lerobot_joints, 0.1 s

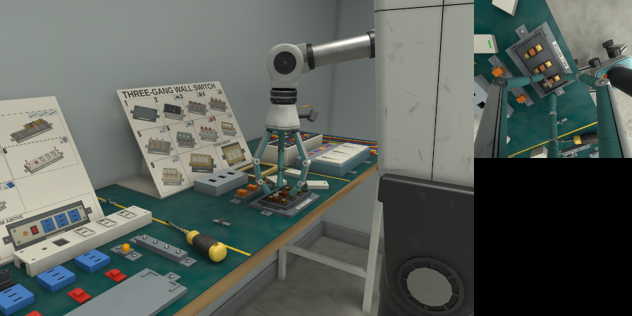R joints 39 79 -54 110 -104 78 89, 386 -379 49, 0 0 -100, -50 87 0, 50, tips 0 -31 199, 27 16 199, -27 16 199. Torso joints 397. Base. Camera -28 354 359, 57 -77 -27, -80 -59 1
{"j1.pos": 39.1, "j2.pos": 79.5, "j3.pos": -54.3, "j4.pos": 110.3, "j5.pos": -103.6, "j6.pos": 78.4, "j7.pos": 89.3, "grip.pos": 28, "thumb_x.pos": 0.0, "thumb_y.pos": -31.4, "thumb_z.pos": 199.3, "index_x.pos": 27.1, "index_y.pos": 15.5, "index_z.pos": 199.3, "middle_x.pos": -26.7, "middle_y.pos": 15.6, "middle_z.pos": 199.1, "t1.pos": 396.7, "forward.pos": 0.0, "left.pos": 0.0, "turn_left.pos": 0.0}

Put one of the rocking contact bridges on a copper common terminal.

{"j1.pos": 38.7, "j2.pos": 80.1, "j3.pos": -54.0, "j4.pos": 107.0, "j5.pos": -98.8, "j6.pos": 76.9, "j7.pos": 77.8, "grip.pos": 24, "thumb_x.pos": 0.0, "thumb_y.pos": -28.5, "thumb_z.pos": 199.3, "index_x.pos": 23.1, "index_y.pos": 13.6, "index_z.pos": 198.8, "middle_x.pos": -23.7, "middle_y.pos": 13.6, "middle_z.pos": 198.6, "t1.pos": 396.7, "forward.pos": 0.0, "left.pos": -0.1, "turn_left.pos": 0.0}
